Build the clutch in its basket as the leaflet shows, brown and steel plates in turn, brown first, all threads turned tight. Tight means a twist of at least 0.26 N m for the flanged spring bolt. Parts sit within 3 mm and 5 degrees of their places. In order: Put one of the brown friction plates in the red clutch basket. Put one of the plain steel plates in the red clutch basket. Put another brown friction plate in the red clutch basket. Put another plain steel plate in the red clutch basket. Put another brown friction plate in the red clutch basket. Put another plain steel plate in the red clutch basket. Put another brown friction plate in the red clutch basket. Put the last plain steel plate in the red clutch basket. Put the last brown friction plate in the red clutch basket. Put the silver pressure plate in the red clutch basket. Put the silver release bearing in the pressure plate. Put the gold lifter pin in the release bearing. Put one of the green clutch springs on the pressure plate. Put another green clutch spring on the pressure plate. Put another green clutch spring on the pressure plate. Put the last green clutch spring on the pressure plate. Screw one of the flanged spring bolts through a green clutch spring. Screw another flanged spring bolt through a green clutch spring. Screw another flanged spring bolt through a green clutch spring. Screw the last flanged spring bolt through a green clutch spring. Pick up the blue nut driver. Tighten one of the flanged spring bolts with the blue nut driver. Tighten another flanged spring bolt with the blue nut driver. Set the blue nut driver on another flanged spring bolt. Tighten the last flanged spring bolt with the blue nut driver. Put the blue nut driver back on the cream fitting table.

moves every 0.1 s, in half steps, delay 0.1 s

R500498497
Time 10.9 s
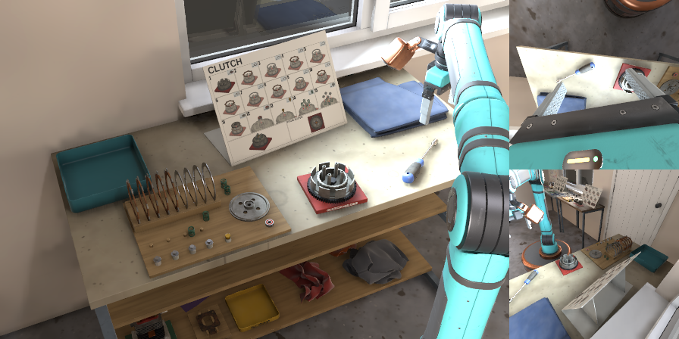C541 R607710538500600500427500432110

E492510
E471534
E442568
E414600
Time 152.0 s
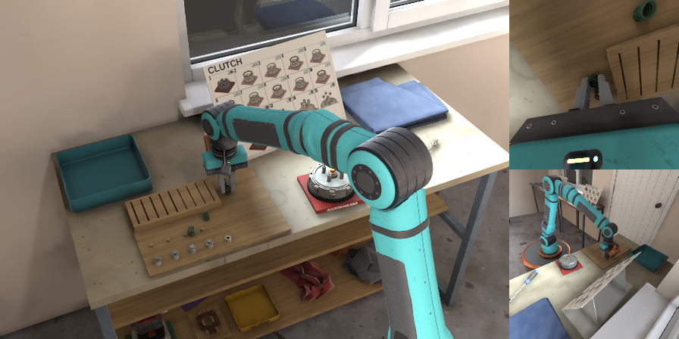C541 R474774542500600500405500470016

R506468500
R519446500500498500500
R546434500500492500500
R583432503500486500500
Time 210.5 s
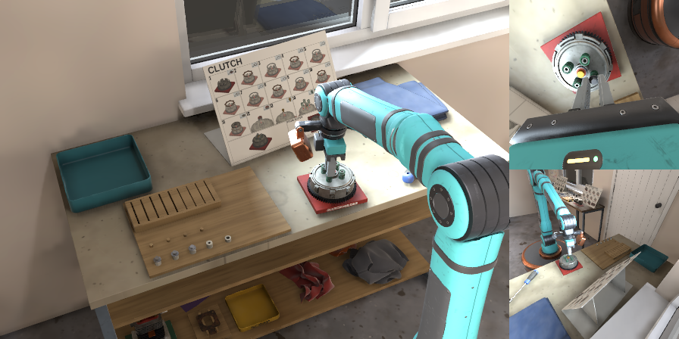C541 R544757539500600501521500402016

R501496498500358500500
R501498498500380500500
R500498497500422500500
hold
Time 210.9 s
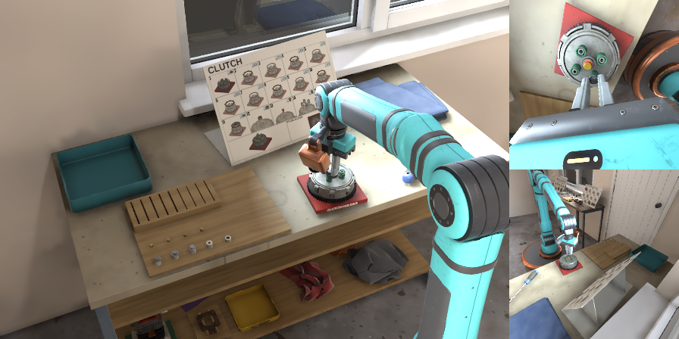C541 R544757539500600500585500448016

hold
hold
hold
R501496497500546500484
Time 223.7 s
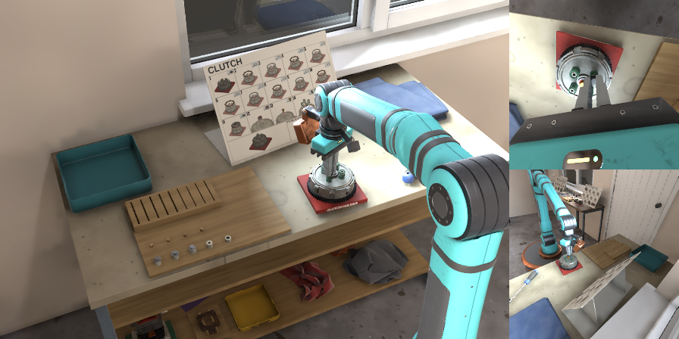C541 R544757539500600500421500438009

R499498497501644498500
R501498496500644500500
R501498496500644500500
R500498496500642500500
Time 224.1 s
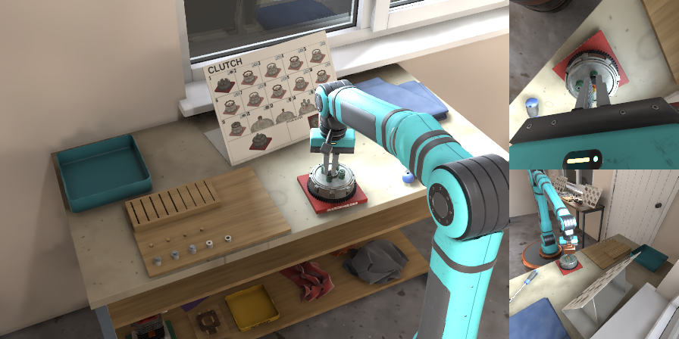C541 R544757539499600500404499528009

R499498496499642498500
R501498497499642498500
R500498497500644500500
R500498497500642500500
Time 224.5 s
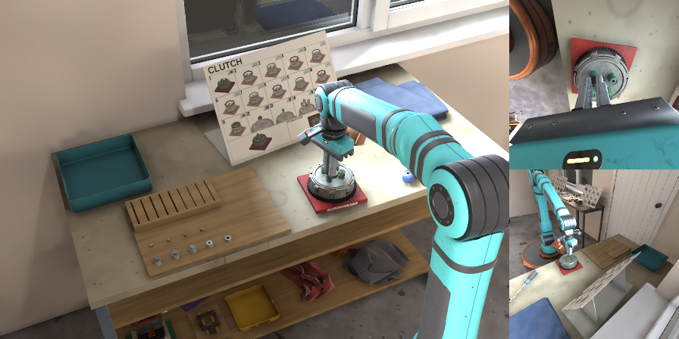C541 R544757539500600500447500585009

R499498497500632500500
R499498498500620500500
R498498498500604500500
R500498498500594500500
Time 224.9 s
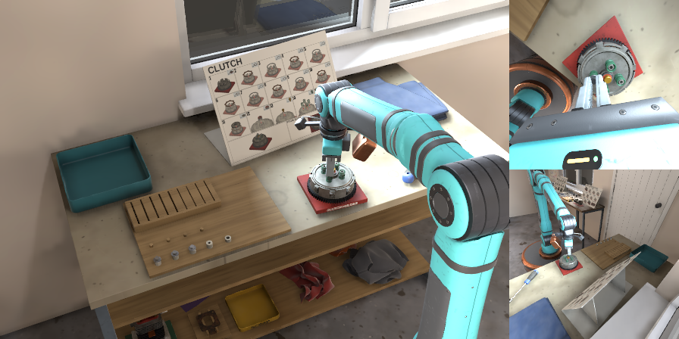C541 R544757539500600500520499598009

R499498498500586500500
R499498498500582500500
R499498498500566500500
R500498497500498500500
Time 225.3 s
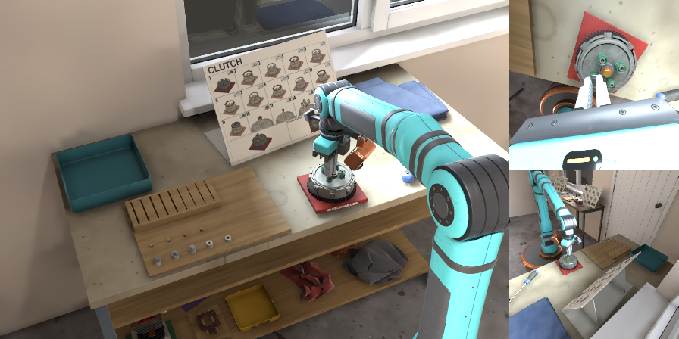C541 R544757539501600500565499576009

hold
hold
hold
hold
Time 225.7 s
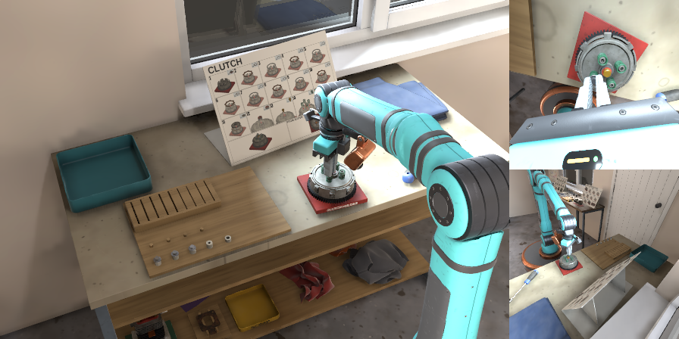C541 R544757539500600500560500580009

R500498497500498500510
R500498497500498500507
hold
R499492498
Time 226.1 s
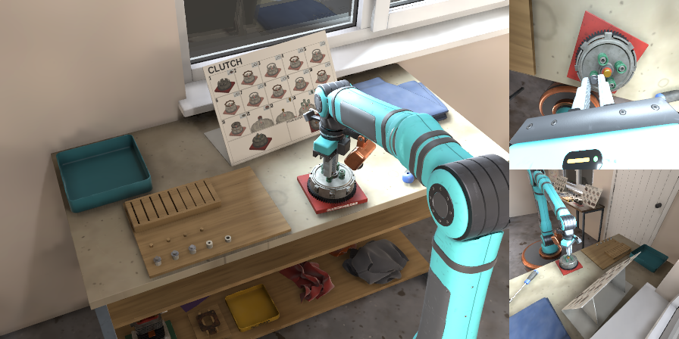C541 R544758539500600500559500580016

R499484498
R484476492500488500500
R463470483500470500500
R425474468500442500500
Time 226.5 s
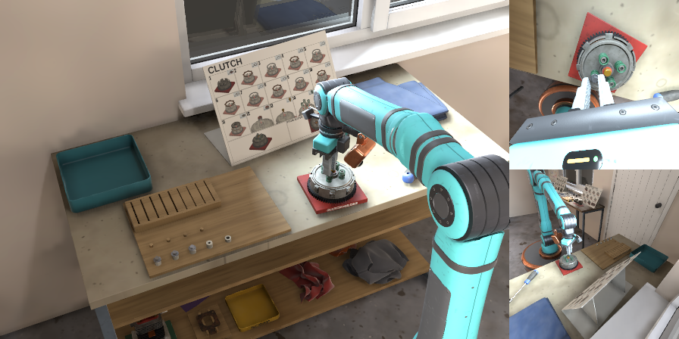C541 R543755538500600500557500582016

R392482455500416500506
R366496440500396500500
R357508427501384502500
R354516416500378502500
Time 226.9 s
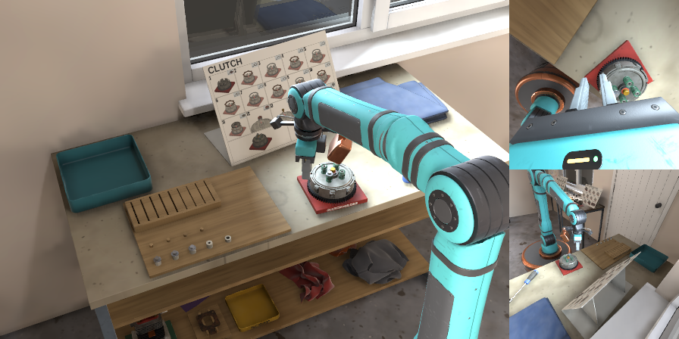C541 R525753531501600500512500599022

R355520410500376502500
R356522408500376500500
R358524407498376499500
R358524406497376501500
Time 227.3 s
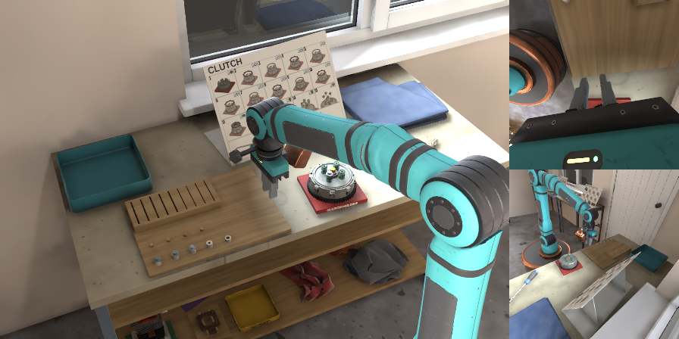C541 R500757517501600501443500582022

R359522407499376502500
R359522407500376503500
R360524407499376503500
R366526413498384501500
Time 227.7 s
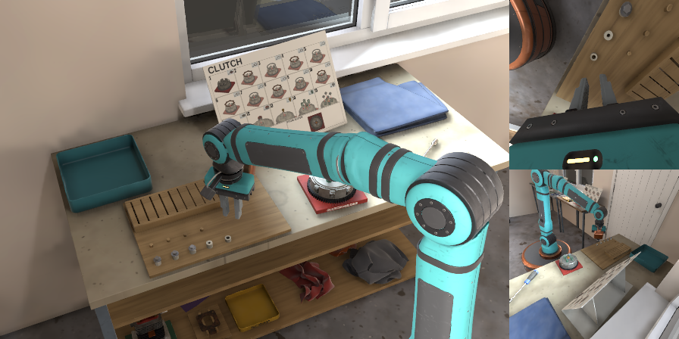C541 R477761501501600501403501524022

R378528422498396500500
R407526440498420502500
R440524457498446502500
R471516479499472502500
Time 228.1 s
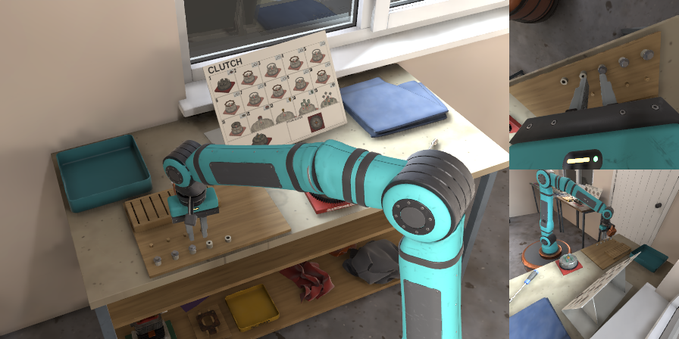C541 R456766488501600501406501465022

R488508491499488502500
hold
hold
hold
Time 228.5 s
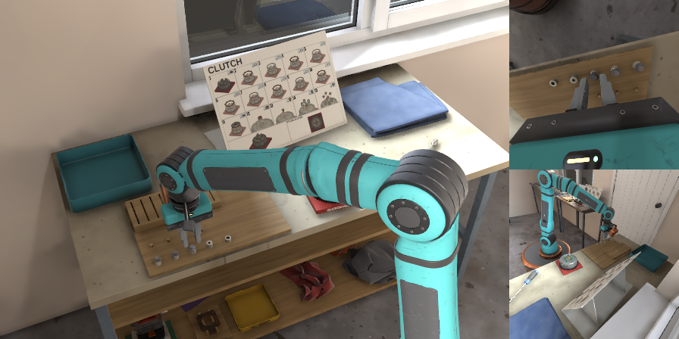C541 R455767487500600500409501460022

hold
hold
R504498500
hold
R504496502
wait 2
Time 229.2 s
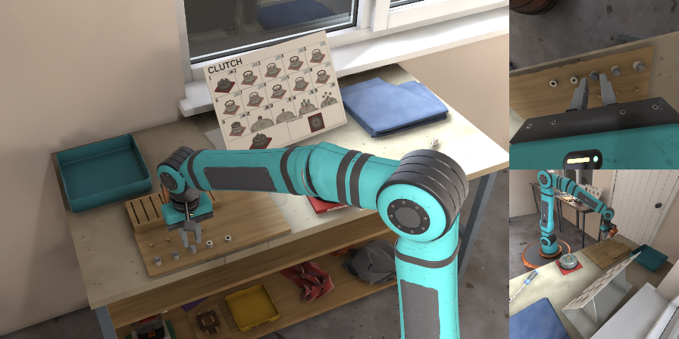C541 R455767487500600500408500460022

R503498499
hold
R503500499
R502504501
R499510502
R499520502
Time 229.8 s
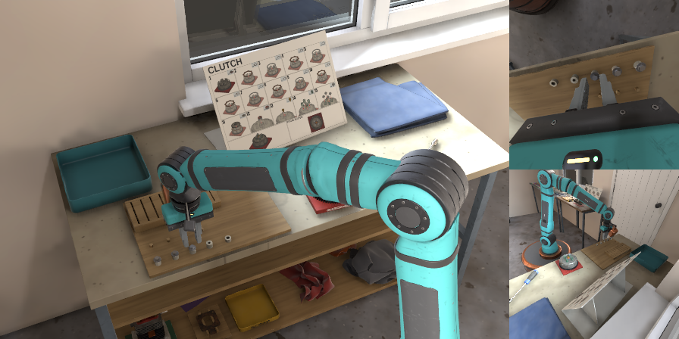C541 R455768488500600500408500460022

R499524502
R501522503
R501516503
hold
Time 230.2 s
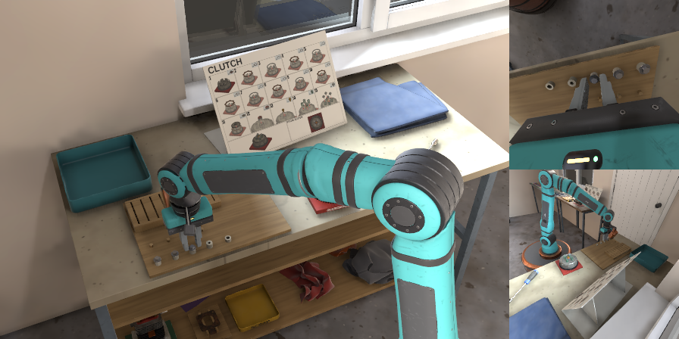C541 R455772488500600500408501460022

hold
hold
R501498498500500500478
hold
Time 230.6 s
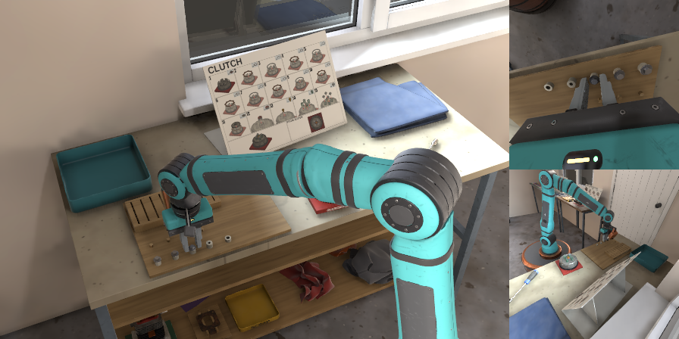C541 R455773488500600500408500460022

hold
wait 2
R503492499
R503482499
R503460499
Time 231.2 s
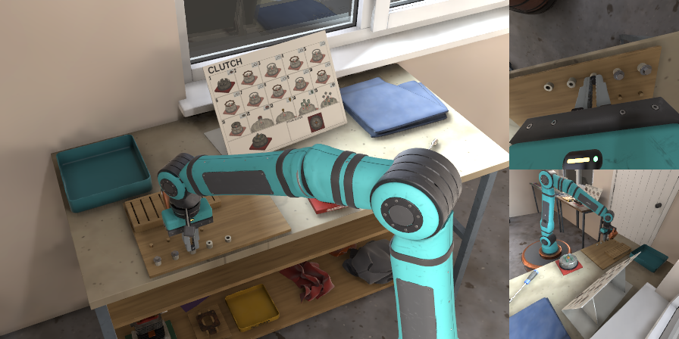C541 R454772488501600500408501460009

R504436502
R516418509500490500500
R535414520500474500500
R568426540500446500500
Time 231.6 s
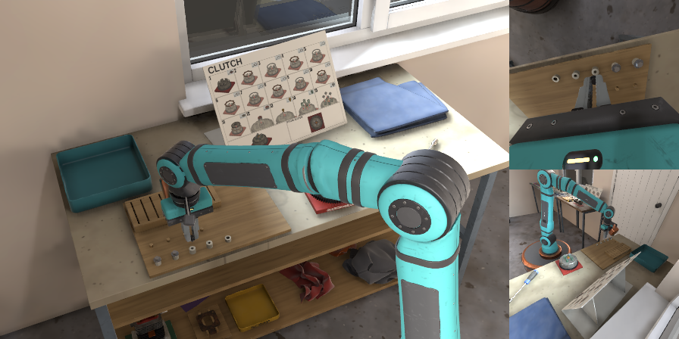C541 R456760489500600500411501455009

R601448558500420500500
R624468573500402500500
R634480579500394500500
R639486581500390500500
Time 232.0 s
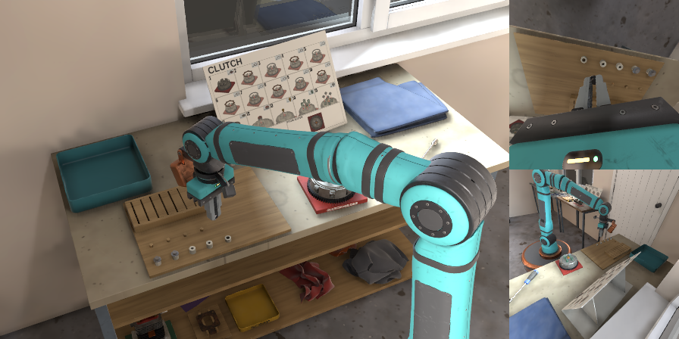C541 R472754499500600500438500422009

R637486581502390499500
R639488581502390499500
R638488580501390498500
R638488581502390498500
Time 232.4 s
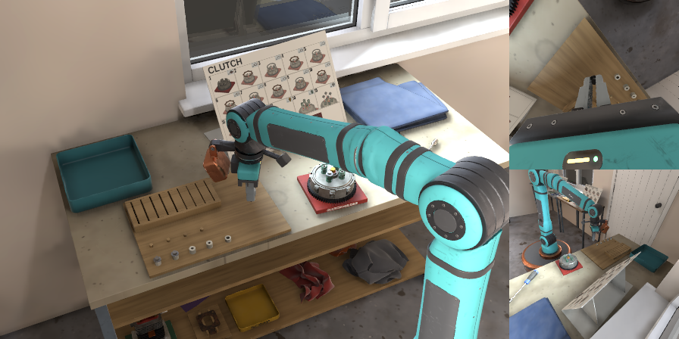C541 R494752512499600500497500400009

R638488581500390498500
R638488583500390498500
R637488584501388498500
R634490588501388498500
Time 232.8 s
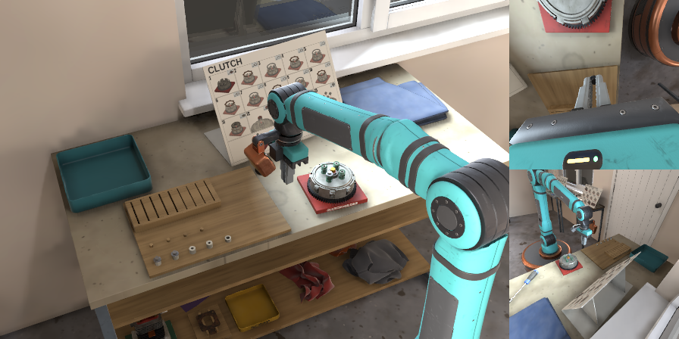C541 R517750526499600500558500418009

R630492591503390497500
R627498596503390497500
R614504587503400498500
R596514575501416497500
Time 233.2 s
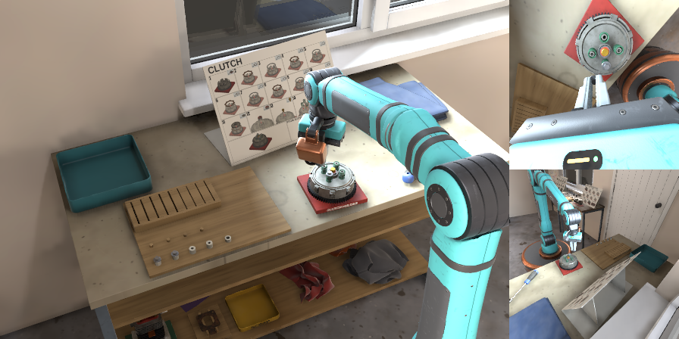C541 R539749542499600500595501470009

R566520552501442498500
R536522530502468498500
R514518512502486498500
hold
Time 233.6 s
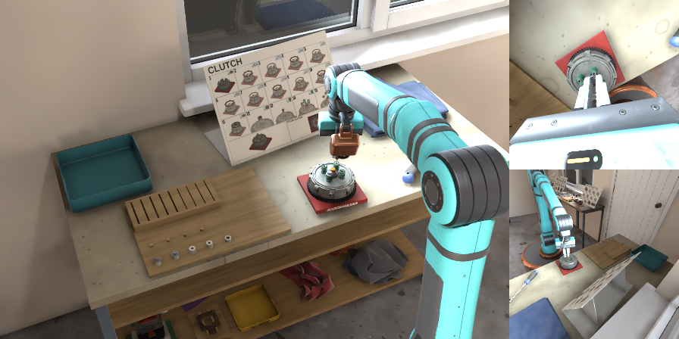C541 R550753550500600500600500503009

hold
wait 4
R498496496
R496496496
hold
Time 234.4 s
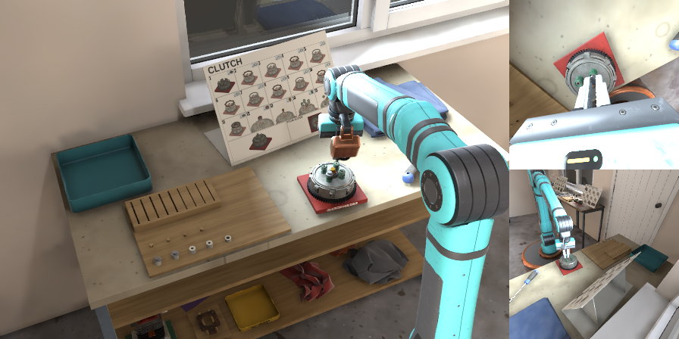C541 R550754550500600500600500503009

hold
R500498498
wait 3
R500500496
R500502496
R500506498
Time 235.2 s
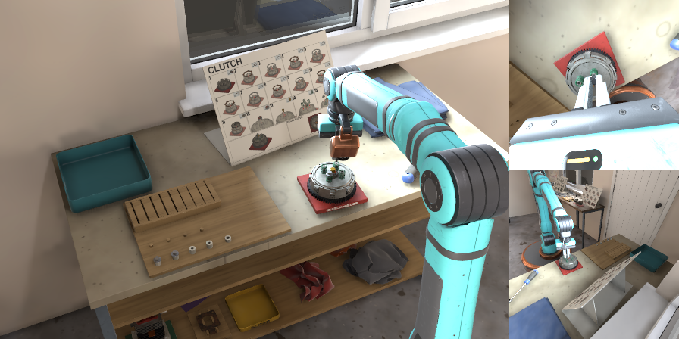C541 R550754550500600500600500503009

R500508498
R500510498
R500508498
hold
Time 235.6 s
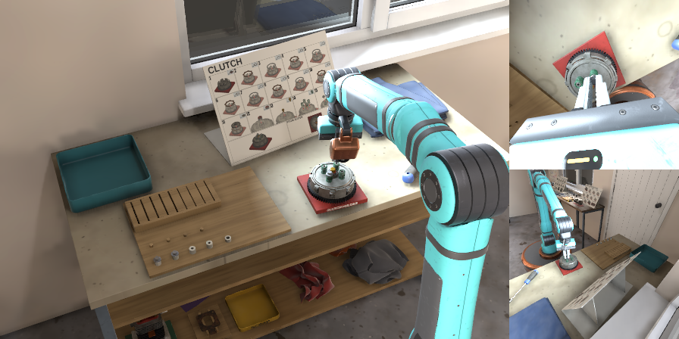C541 R550755550500600500600500503009

R500502498
hold
R500496498
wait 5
R500496496500546500500
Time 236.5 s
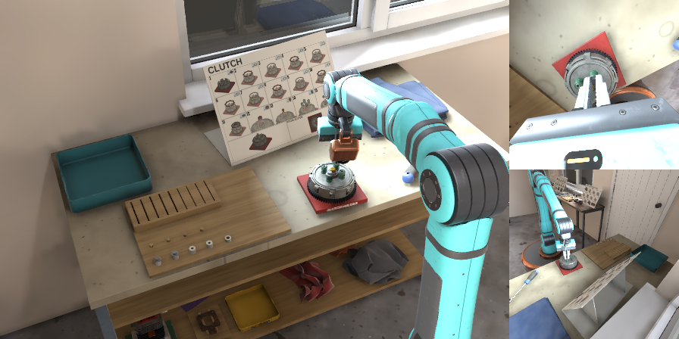C541 R550756550500600500600500503009

R500496496500590500500
R500496496500626500500
R499496496500636502500
R500496496501638502500
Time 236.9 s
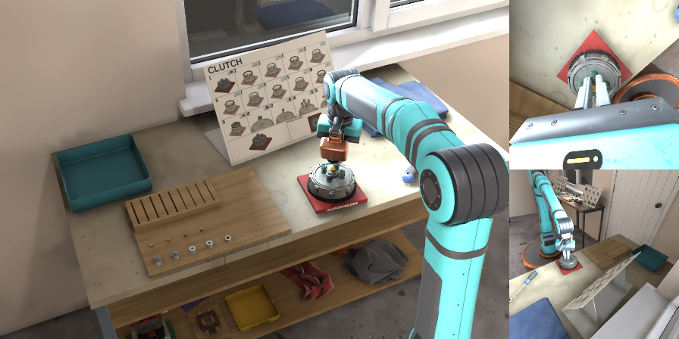C541 R550756550500600500589500455009

R501496497501640502500
R500496497500640500500
R499496497500640500500
R499496497500640500500
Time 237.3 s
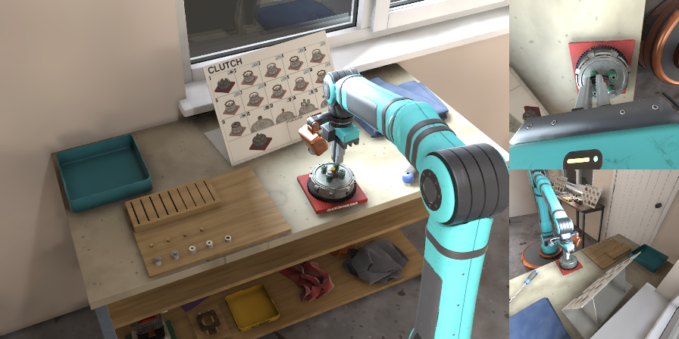C541 R550756550500600500538500407009

R500496498500640502500
R500496498500638502500
R500496498502638501500
R499496498502638499500
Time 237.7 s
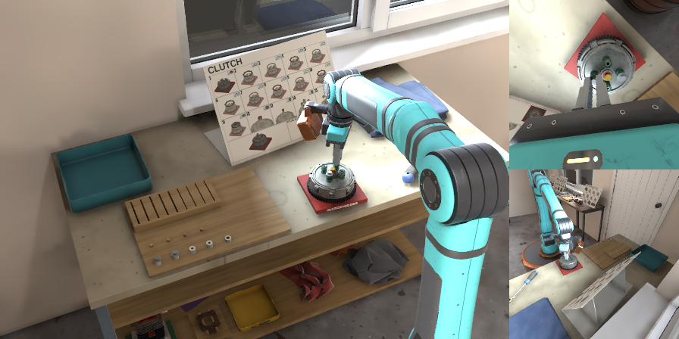C541 R550756550500600500458499409009

R500496497502640499500
R500496497500640500500
R499496497500640500500
R501496498500640500500
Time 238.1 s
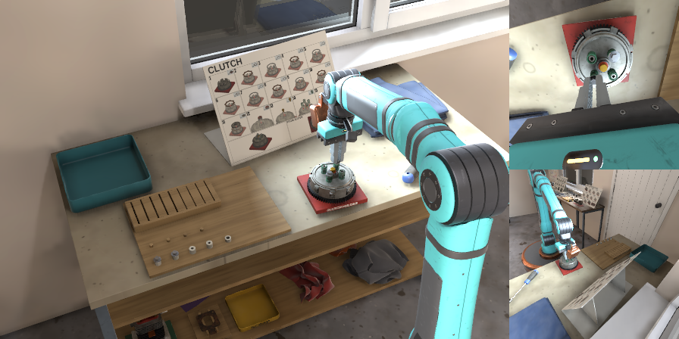C541 R550756550500600500405500468009

R500496498500640500500
R500496498500640500500
R499496498500638500500
R501496497500638500500
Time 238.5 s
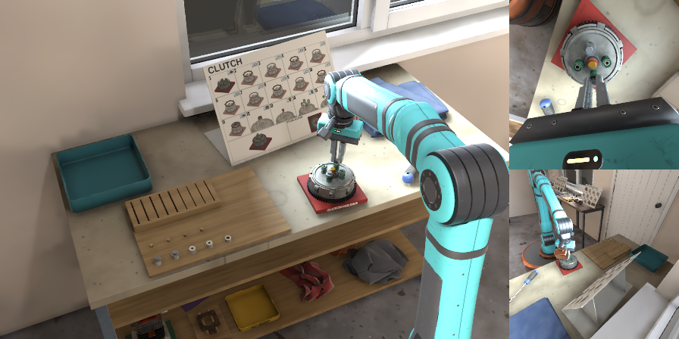C541 R550756550499600500417499556009

R500496497500640500500
R500496497500640500500
R501496498498640499500
R501496498498640499500
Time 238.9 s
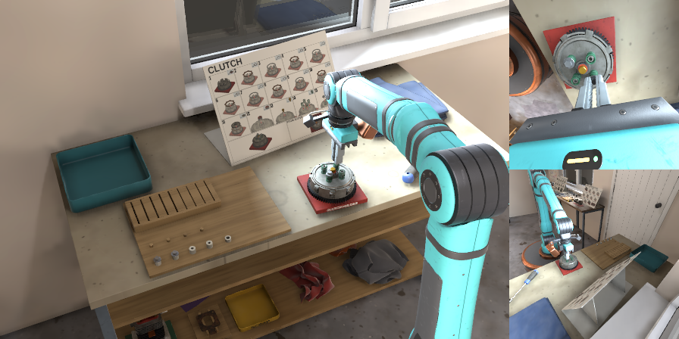C541 R550756550500600501474499597009

R500496498498640500500
R500496498500640500500
R501496497500638500500
R501496497500618500500
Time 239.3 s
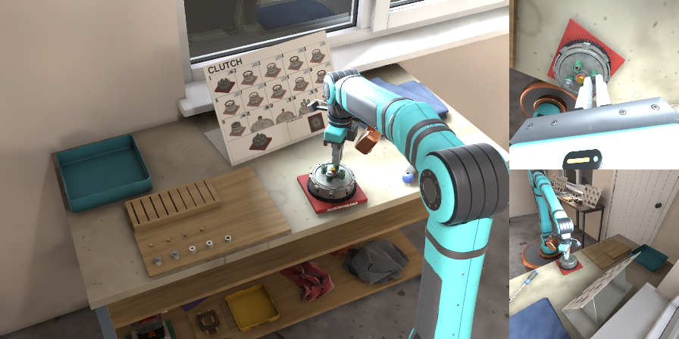C541 R550757550500600500552500585009

R500496497500576500500
R500496497500514500510
R499496497500446500507
R499496497500396500500
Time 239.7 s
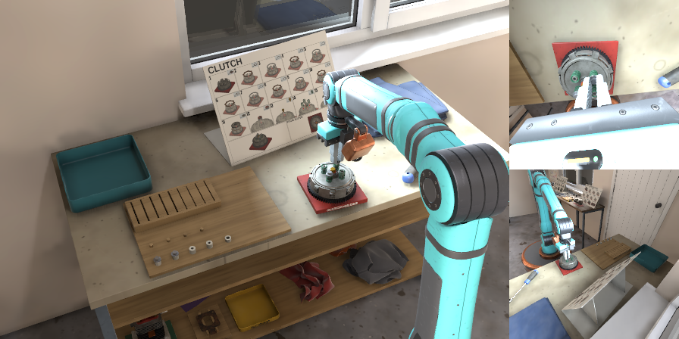C541 R550756550500600500586500551017

R499496497500368500500
R500496497500360500500
R501498497500358500500
R501498497500358500500
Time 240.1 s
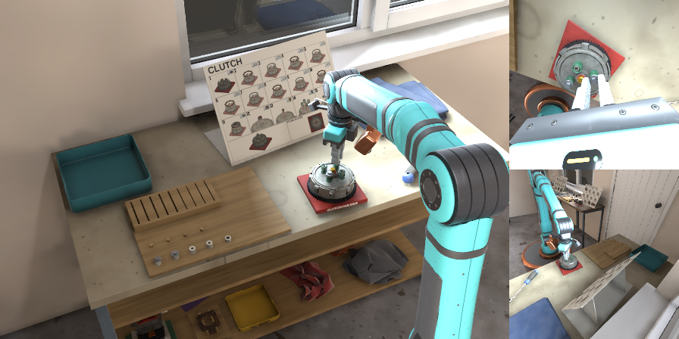C541 R550756550500600500538500592016

R500498498500358500500
R500496498502358500500
R500496498502358500500
R499496497502358501500
